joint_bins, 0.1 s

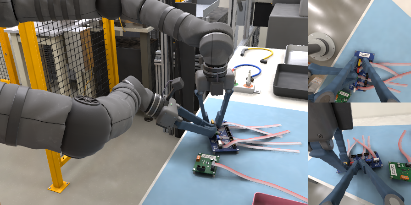R joints 71 -1 -102 79 39 -94 -51, 667 105 29, 87 -2 -48, -2 -100 0, 0. L joints 91 14 -110 54 -110 92 -79, 683 156 31, 3 11 -99, 100 -2 3, 16. Camera 497 -659 505, 2 90 -44, 100 -3 -3

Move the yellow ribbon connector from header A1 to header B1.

128 128 128 128 128 128 128 0 128 128 128 128 128 128 128 34
